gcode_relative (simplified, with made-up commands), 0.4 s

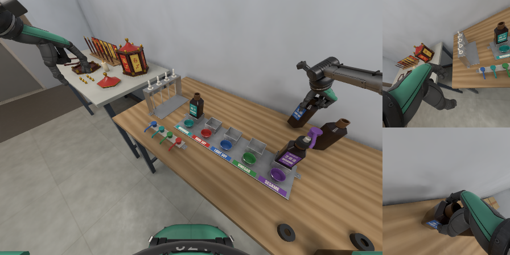R 608 -558 132, 0 0 -100, 14 -99 0, 52, tips 15 13 124, 23 81 125, 6 80 125, -10 41 57, -21 40 52. L 526 365 333, 0 1 -100, -98 21 1, 67, tips 15 -6 125, 24 -87 125, 6 -88 125, -10 -40 66, -21 -39 60. Base. Head 0 41. Camera 130 -1 517, 68 0 -74, 0 -100 0

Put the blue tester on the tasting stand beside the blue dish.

T1 G91 G1 X-15.4 Y66.9 Z39.9 A-0.2 B0.0 C8.1 S37.5
T1 M100 (ring) -1.0 0.7 -0.4
T1 M100 (little) -0.3 0.9 -0.8
T2 G91 G1 X0.0 Y0.0 Z0.0 A0.0 B0.0 C0.0 S66.4
